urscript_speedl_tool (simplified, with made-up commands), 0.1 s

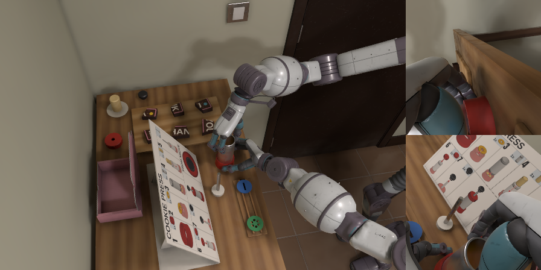R 83 1031 739, 1 100 -1, -73 0 -69, 53, tips 22 15 154, 30 87 155, 5 89 155. L 88 1133 744, -86 50 6, -8 0 -100, 62, tips 20 -16 153, 30 -98 155, 6 -99 154. Base. Camera 2022, 0 80 60, 100 0 0

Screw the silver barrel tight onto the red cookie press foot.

right: speedl(in_tool([0.006, -0.002, 0.002, 0.04, 0.01, -1.36]), a=5)
right: rq_move(115)
right: set_thumb([0.000, 0.033, -0.005])
right: set_index([0.000, -0.020, -0.004])
right: set_middle([0.004, -0.048, -0.005])
left: speedl(in_tool([0.000, 0.000, 0.000, 0.00, 0.00, 0.00]), a=5)
left: rq_move(152)
left: set_thumb([0.000, 0.000, 0.000])
left: set_index([0.000, 0.000, 0.000])
left: set_middle([0.000, 0.000, 0.000])
set_base([0.000, 0.000, 0.00])
